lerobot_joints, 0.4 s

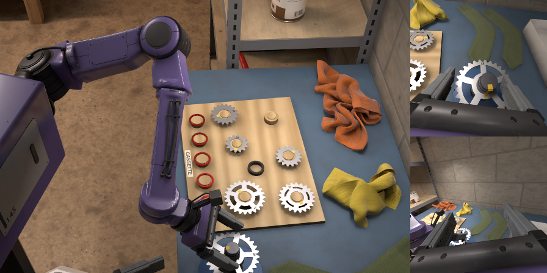R joints 132 88 56 136 -108 -11 -156, 506 -168 355, 73 68 -7, 69 -72 9, 94. L joints 113 22 55 113 24 82 91, 559 70 118, 75 10 -66, 13 -99 0, 90. Torso joints 767. Base. Camera 673 -536 1210, -18 62 -76, 96 28 0
{"right_j1.pos": 131.5, "right_j2.pos": 88.2, "right_j3.pos": 55.8, "right_j4.pos": 135.7, "right_j5.pos": -108.3, "right_j6.pos": -10.7, "right_j7.pos": -155.6, "right_grip.pos": 100, "left_j1.pos": 112.9, "left_j2.pos": 21.7, "left_j3.pos": 54.8, "left_j4.pos": 113.2, "left_j5.pos": 24.3, "left_j6.pos": 82.0, "left_j7.pos": 90.8, "left_grip.pos": 96, "t1.pos": 767.1, "forward.pos": 0.0, "left.pos": 0.0, "turn_left.pos": 0.0}

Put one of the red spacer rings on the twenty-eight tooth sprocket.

{"right_j1.pos": 131.5, "right_j2.pos": 88.2, "right_j3.pos": 55.9, "right_j4.pos": 135.8, "right_j5.pos": -108.7, "right_j6.pos": -10.7, "right_j7.pos": -155.2, "right_grip.pos": 100, "left_j1.pos": 120.0, "left_j2.pos": 26.0, "left_j3.pos": 57.1, "left_j4.pos": 118.0, "left_j5.pos": 30.6, "left_j6.pos": 86.9, "left_j7.pos": 87.2, "left_grip.pos": 96, "t1.pos": 767.1, "forward.pos": 0.1, "left.pos": 0.0, "turn_left.pos": 0.0}
